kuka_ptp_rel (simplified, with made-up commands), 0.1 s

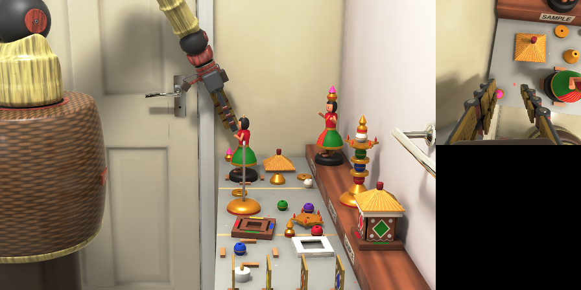R joints -49 12 69 63 -41 22 75, 506 440 134, 40 7 -92, 18 -98 0, 44. Torso joints 254. Camera 517 -1379 591, -3 96 -28, 100 3 -1

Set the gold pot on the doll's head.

PTP_REL {A1 0.01, A2 0.59, A3 0.65, A4 -0.46, A5 -1.73, A6 -2.18, A7 -1.76}
